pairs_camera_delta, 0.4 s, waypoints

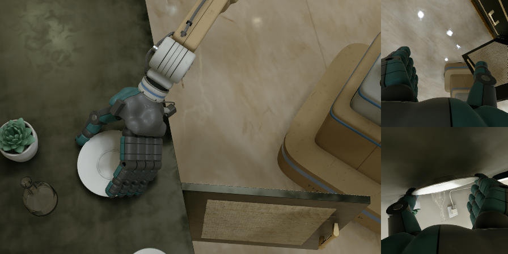R -180 72 1361, -54 78 32, 62 63 -46, 138, tips 0 -83 181, 43 81 183, 14 81 183, -14 81 183, -43 81 183. L 446 448 1258, -1 36 93, -83 -53 19, 156, tips 0 97 180, 43 -93 183, 14 -93 183, -14 -93 183, -43 -93 183. Camera 1653, 1 -36 -93

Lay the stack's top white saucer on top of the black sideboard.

R: position x=+0 y=-3 z=-6 rotation rx=-0.4 ry=+0.4 rz=-0.1 grip=+6 thumb thumb_x=+0 thumb_y=-4 thumb_z=+0 index index_x=+0 index_y=+3 index_z=+0 middle middle_x=+0 middle_y=+3 middle_z=+0 ring ring_x=+0 ring_y=+3 ring_z=+0 little little_x=+0 little_y=+3 little_z=+0 | L: position x=+0 y=+0 z=+0 rotation rx=+0.0 ry=+0.1 rz=+0.0
